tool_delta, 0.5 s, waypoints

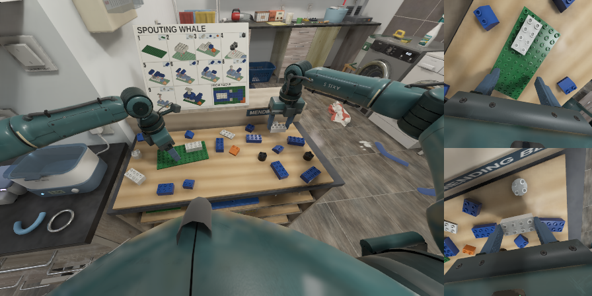R 230 391 473, 0 100 1, 100 0 4, 62. L -180 404 353, 16 98 11, 55 0 -84, 74. Base. Head -7 48. Camera 464, 0 74 67, 100 0 0

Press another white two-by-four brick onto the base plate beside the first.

R457341479500500489490 L365509468505480450500 B500500500 E500500
